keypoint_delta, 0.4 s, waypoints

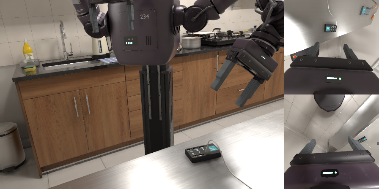R -93 18 709, 0 100 0, 94 0 -33, 110. L 199 183 499, -58 80 -14, -77 -59 -24, 82. Camera 1177, -2 32 95, 100 6 0

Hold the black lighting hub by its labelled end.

R500500501500500499500500499 L503532484486481546466475438
